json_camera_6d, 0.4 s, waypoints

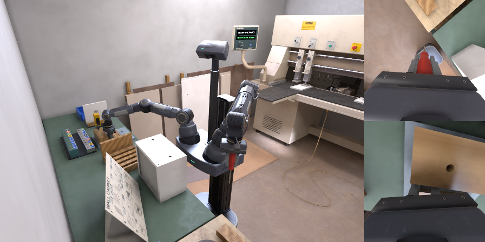R -584 153 1812, 1 90 43, -76 -27 59, 24. L 230 199 1025, 1 90 43, -98 -7 17, 27. Base. Camera 946, -1 -90 -43
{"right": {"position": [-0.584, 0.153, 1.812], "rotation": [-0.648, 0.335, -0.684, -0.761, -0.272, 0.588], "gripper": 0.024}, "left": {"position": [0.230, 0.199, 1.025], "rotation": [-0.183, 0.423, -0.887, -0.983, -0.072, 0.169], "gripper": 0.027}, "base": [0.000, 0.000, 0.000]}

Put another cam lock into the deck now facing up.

{"right": {"position": [-0.584, 0.153, 1.812], "rotation": [-0.652, 0.331, -0.683, -0.758, -0.273, 0.592], "gripper": 0.000}, "left": {"position": [0.230, 0.199, 1.025], "rotation": [-0.183, 0.423, -0.887, -0.983, -0.072, 0.168], "gripper": 0.000}, "base": [0.000, 0.000, 0.000]}
